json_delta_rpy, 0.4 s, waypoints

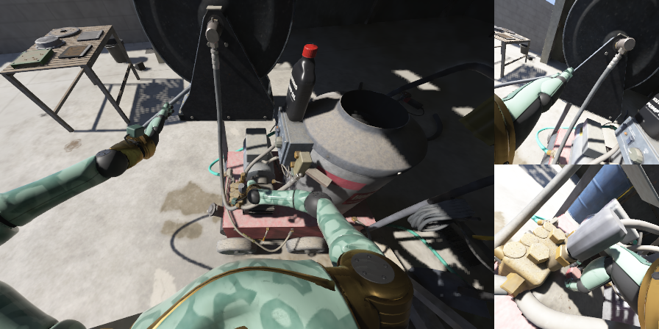R 455 -118 535, 0 0 -100, 96 -27 0, 20, tips 11 23 104, 18 54 105, 3 58 106. L 521 64 932, 24 -91 -34, -97 -26 0, 24, tips 47 -87 62, 22 -120 81, 3 -129 86. Head -14 54. Camera 129 -15 1251, 56 -15 -82, -25 -97 0

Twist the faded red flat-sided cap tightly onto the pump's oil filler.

{"right": {"position": {"x": 0.0, "y": -0.3, "z": 0.5}, "rotation": {"roll": 0.0, "pitch": 0.1, "yaw": 0.0}, "grip": 0.06, "thumb": {"thumb_x": 3.0, "thumb_y": 10.0, "thumb_z": -3.0}, "index": {"index_x": -1.0, "index_y": -7.0, "index_z": -2.0}, "middle": {"middle_x": 0.1, "middle_y": -7.2, "middle_z": -2.4}}, "left": {"position": {"x": -0.3, "y": -0.5, "z": 0.2}, "thumb": {"thumb_x": 1.1, "thumb_y": 0.2, "thumb_z": 0.5}, "index": {"index_x": 0.1, "index_y": 0.0, "index_z": 0.0}, "middle": {"middle_x": 0.0, "middle_y": 0.6, "middle_z": 0.6}}}
